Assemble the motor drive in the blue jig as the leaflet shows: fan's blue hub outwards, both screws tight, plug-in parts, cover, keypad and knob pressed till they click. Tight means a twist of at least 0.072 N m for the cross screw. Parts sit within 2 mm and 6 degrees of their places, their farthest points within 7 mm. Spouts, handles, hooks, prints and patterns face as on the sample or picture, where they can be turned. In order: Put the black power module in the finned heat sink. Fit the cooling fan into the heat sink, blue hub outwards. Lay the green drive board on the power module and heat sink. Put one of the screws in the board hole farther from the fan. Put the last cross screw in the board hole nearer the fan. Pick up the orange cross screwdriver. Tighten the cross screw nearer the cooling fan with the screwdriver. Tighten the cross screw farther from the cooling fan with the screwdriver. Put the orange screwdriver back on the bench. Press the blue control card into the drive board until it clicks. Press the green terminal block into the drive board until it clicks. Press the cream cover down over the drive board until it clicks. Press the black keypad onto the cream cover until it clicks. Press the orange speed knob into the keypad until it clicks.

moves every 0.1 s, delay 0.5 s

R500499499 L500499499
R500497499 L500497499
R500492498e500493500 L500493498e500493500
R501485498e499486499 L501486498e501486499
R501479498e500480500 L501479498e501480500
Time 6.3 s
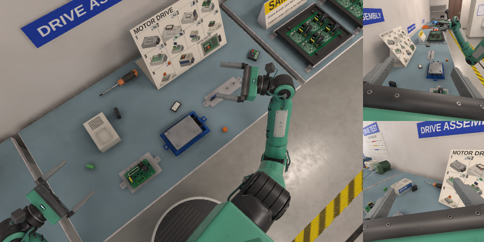C570 R534699362402507518518496598110e601772301 L426694277569508572569524432110e411765185

R500474498e501477503 L500475498e498477502
R500473499e501476505 L500474499e497476502
R500476499e500478502 L500476499e499478501
R500477499e500479501 L500477498e500479501
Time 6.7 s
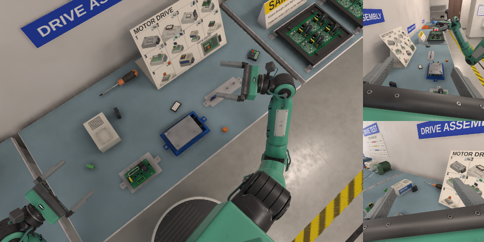C570 R534696362402507518518496598110e601769301 L426691277569508572569524432110e410761185

R500478498e500479500 L500478498e500479501
R500479498e500479500 L501479498e500479500
R501479498e500480499 L501480499e501480500
R501478498e500479500 L500479499e500479500
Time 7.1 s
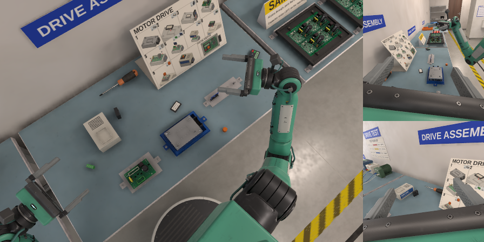C570 R534685362402507518518496598110e601759303 L426680277569508572569524432110e410751186

R500479499e499479500 L500478499e500479500
R500478499e499479501 L500478498e500479501
R500479498e500480500 L500479498e501480500
R500482498e499481497 L500482498e502482499
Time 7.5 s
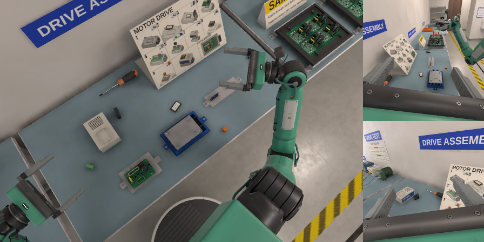C570 R534675362402507518518496598110e602750302 L426670277569508572569524432110e410742186

R500487498e498485495 L500488498e504486498
Le503493499
hold
L500499499
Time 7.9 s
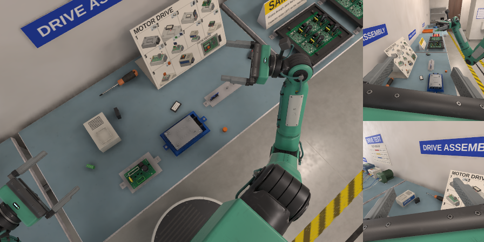C570 R534667362402507518518496598110e602741302 L426662277569508572569524432110e410733186

hold
hold
hold
B501493498
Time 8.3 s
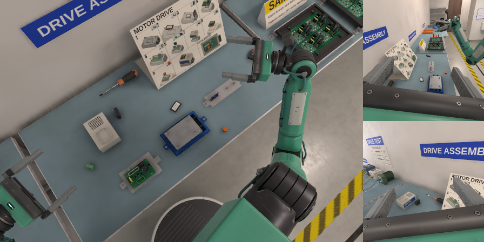C570 R534665361402507518518496598110e601737301 L426660277569508572569524432110e411730185

B502482494
B503469489
B503457485
B504448482
R504500501 B505442480
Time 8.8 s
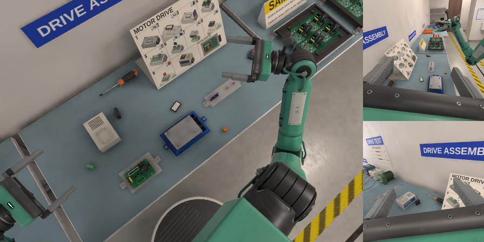C570 R534664362402507518518496598110e602737301 L426659277569508572569524432110e411730186

B505438478
B505437478
B505439479
B505444481
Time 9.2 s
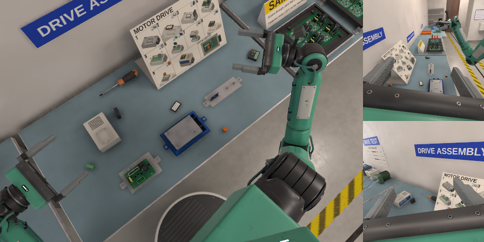C570 R549664373403507522521496598110e617737312 L437659292571507570566524429110e421730205

B504452483
L498499496 B503462486
B502474491
B502487495
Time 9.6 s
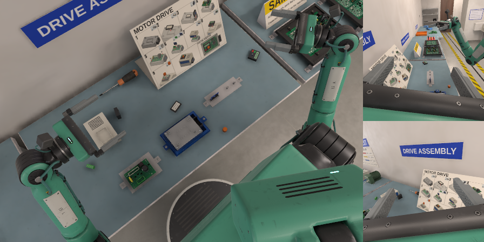C570 R577664393404507528528496596110e640737327 L461659319576508565562524425110e439730233

hold
hold
hold
hold
